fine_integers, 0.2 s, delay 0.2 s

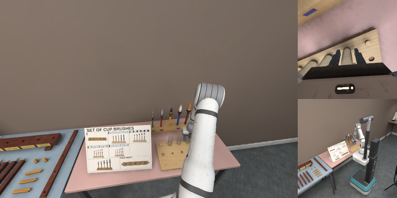R 495 -293 40, -1 1 -100, -39 -92 0, 45. Base. Camera 10 131 819, 81 -18 -56, -22 -98 0
49517,-29312,4028,-30747,6277,167,4456,0,0,0

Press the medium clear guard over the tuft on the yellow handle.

49546,-29314,3929,-30753,6275,145,456,-21,-2,1
